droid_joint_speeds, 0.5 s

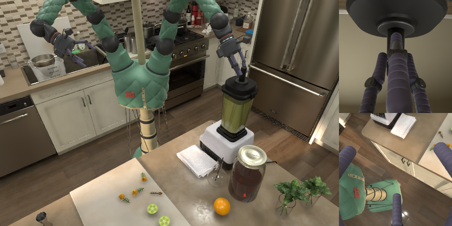R joints 4 2 19 89 38 73 59, 491 -98 571, 4 83 -55, 96 11 24, 102. L joints 34 -12 21 93 -41 29 -117, 457 606 531, 47 47 -74, -88 34 -34, 29. Torso joints 478. Camera 1417 452 1013, -78 -14 -61, -16 99 -2

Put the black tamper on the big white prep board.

[0.00, 0.00, 0.00, 0.00, 0.00, 0.00, 0.00, 0.00, -0.05, 0.01, -0.10, -0.07, 0.11, 0.16, -0.12, 1.00, 0.000]
